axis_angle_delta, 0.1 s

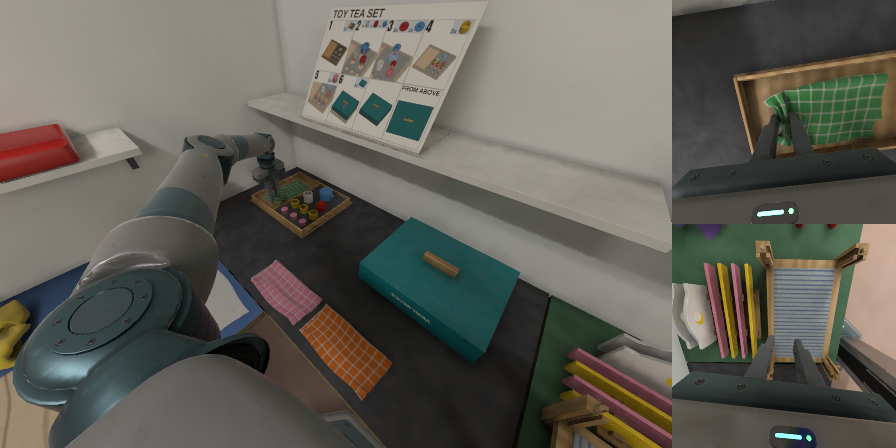R 393 -389 981, 0 3 -100, -98 21 1, 36. L 603 783 784, 4 6 -100, 100 -8 3, 21. Base. Head 38 42. Camera 120 52 1377, 58 46 -67, 62 -79 0

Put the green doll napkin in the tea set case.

right position: 0.0 0.0 0.0; rotation: 1.00 -0.04 -0.07 0.1
left position: -0.4 0.1 -0.2; rotation: 0.30 0.85 0.44 0.2; gripper: 2.7
base: 0.0 0.0 0.0
head: -0.1 0.0
